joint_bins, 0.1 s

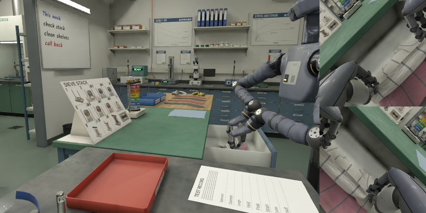R joints 47 50 -107 133 -6 -82 102, 333 -155 738, 4 0 -100, 100 0 4, 0, tips 13 44 121, 23 53 126, 4 55 125, -12 47 122, -28 49 109. L joints 24 33 -73 122 1 -72 57, 370 29 737, 3 -3 -100, -92 40 -4, 0, tips 16 -47 122, 23 -56 127, 5 -55 125, -12 -48 122, -28 -49 109. Torso joints 673. Base. Camera 714 1139 1150, 5 -98 -18, -100 -6 1

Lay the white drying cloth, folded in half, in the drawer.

126 127 127 128 126 128 129 0 128 128 128 128 128 128 128 128 128 128 128 128 128 128 128 126 128 127 129 126 127 128 0 128 128 128 128 128 128 128 128 128 128 128 128 128 128 128 128 128 128 128
